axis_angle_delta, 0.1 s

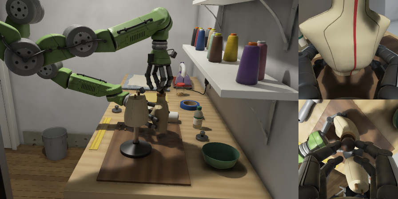R 619 9 1140, 2 -3 -100, 56 -83 3, 24, tips 18 -19 148, 18 20 147, -18 19 147, -18 -19 147. L 636 16 995, 78 -56 -28, -58 -81 1, 85, tips 18 53 147, 18 -49 147, -18 -46 146, -18 46 146. Base. Camera 460 -918 1410, 13 94 -33, 99 -12 4

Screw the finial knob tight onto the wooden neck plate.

right position: 0.1 0.0 0.0; rotation: 0.00 0.04 1.00 1.9; gripper: 0.8; thumb: 0.0 1.0 -0.6; index: 0.0 -1.4 -0.7; middle: 0.0 -1.3 -0.7; ring: 0.0 1.3 -0.7
left position: 0.0 0.0 0.0; rotation: -0.80 -0.58 0.15 0.1; gripper: 7.0; thumb: 0.0 -3.9 -0.5; index: -0.1 5.3 -1.5; middle: -0.1 5.3 -1.7; ring: -0.1 -5.0 -1.8
base: 0.0 0.0 0.0
